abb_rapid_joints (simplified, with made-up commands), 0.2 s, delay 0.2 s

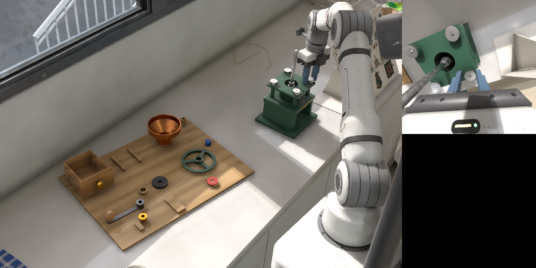R joints 47 49 71 1 60 144, 517 -482 182, 0 2 -100, -20 -98 -2, 33. Torso joints 536. Base. Camera -281 953 1233, 52 -57 -64, -73 -69 2
MoveAbsJ [46.8,49.3,70.9,0.8,60.4,144.1], v10, fine, tool0;
g_MoveTo 32.8;
Set_torso [536.2];
Set_base [0.0,0.0,0.0];

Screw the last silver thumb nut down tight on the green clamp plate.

MoveAbsJ [46.9,49.2,71.0,1.0,60.4,91.2], v10, fine, tool0;
Set_base [-0.2,0.0,0.0];
